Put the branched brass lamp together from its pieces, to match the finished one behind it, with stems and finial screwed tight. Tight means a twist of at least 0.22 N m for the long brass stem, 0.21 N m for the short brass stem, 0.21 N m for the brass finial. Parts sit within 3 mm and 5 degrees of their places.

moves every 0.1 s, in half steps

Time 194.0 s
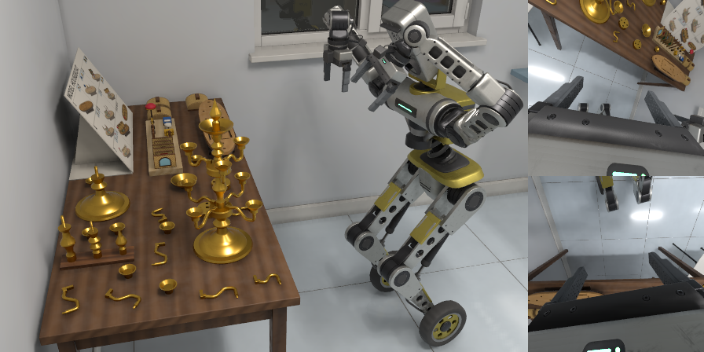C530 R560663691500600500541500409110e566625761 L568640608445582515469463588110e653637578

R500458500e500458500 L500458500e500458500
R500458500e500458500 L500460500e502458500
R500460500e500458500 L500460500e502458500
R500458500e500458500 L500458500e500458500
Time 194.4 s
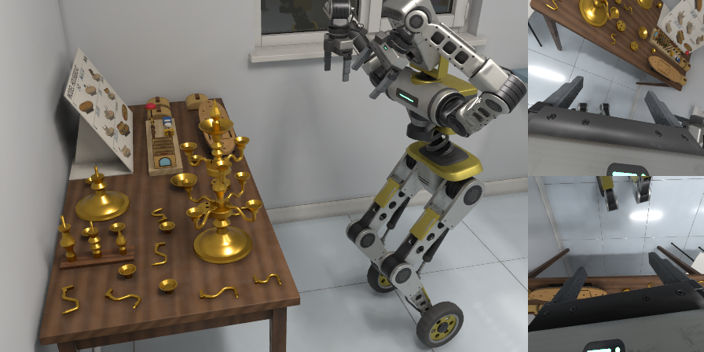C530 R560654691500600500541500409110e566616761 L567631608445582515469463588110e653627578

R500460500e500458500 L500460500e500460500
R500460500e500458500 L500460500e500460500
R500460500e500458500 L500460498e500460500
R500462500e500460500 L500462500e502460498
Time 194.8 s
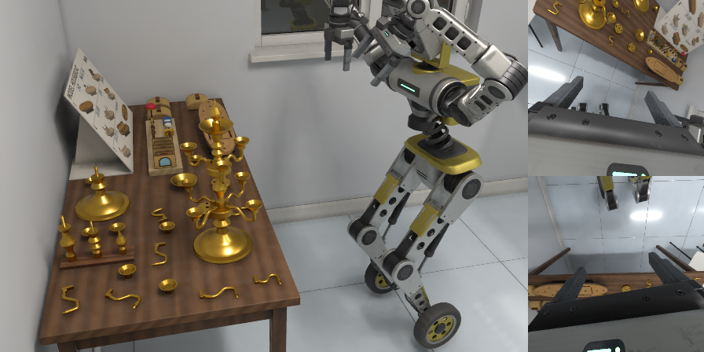C530 R560645691500600500541500409110e566607761 L567622608445582515469463588110e653618578

R500470500e498462502 L500470500e504464496
R500482500e498472502 L500482500e504476496
hold
hold
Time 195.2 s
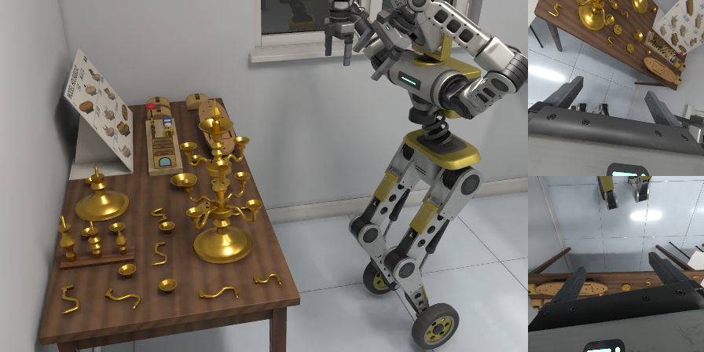C530 R560641691500600500541500409110e566601761 L568618608445582515469463587110e653613577

hold
hold
hold
B505500505
B515500514
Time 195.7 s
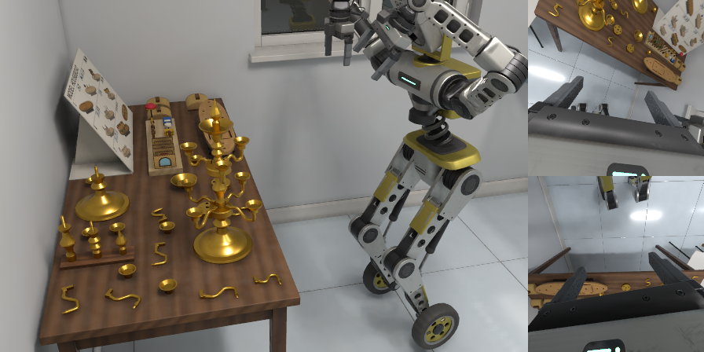C530 R559641690500600500541500409110e565601761 L568618608445582515469463587110e653613577

B527501525
R496502496 L496502496 B538501534
L500502496500498500500 B547502543
B555502551
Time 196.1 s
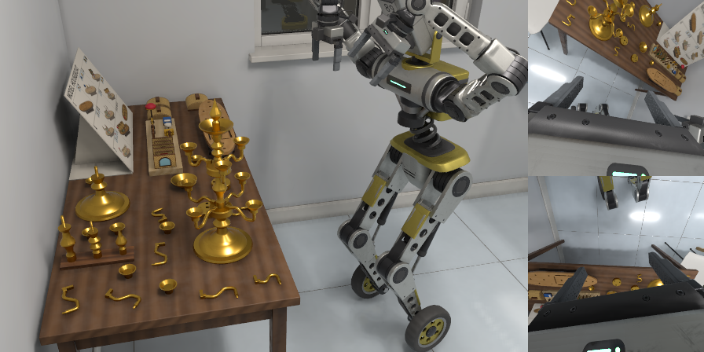C530 R549641678500600500548500412110e546601746 L564618596444582510462463585110e651613572

B561503556
R500500496 B565503560
L500500498 B566504561
B566504561
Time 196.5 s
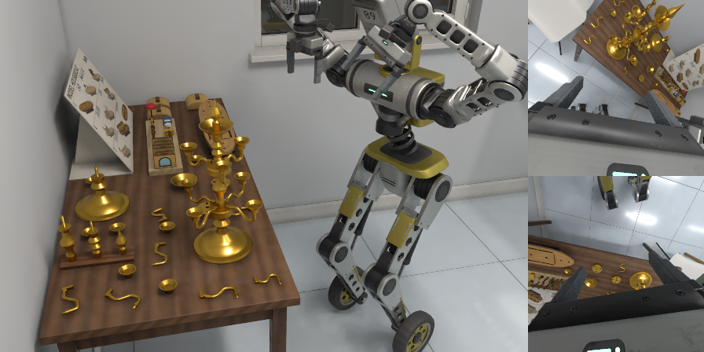C530 R527641645500600500564500423110e514601714 L558618567443582499445463575110e649613562

B563504559
B559503555
B552503549
B544502541
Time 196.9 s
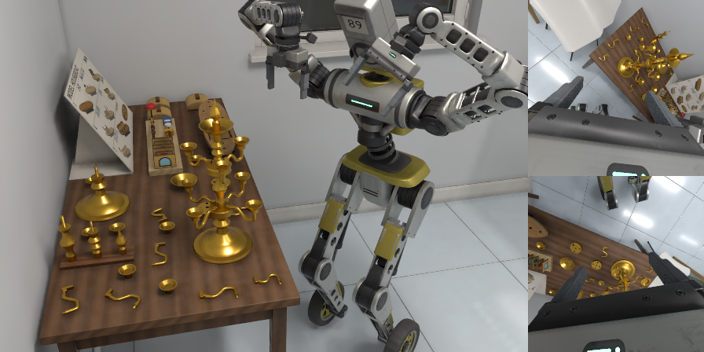C530 R515641613500600500576500435110e490601680 L557618542444582489434463565110e648613552

B534501532
L500498502 B523500522
L498498504 B512500511
R500498504 B505500499
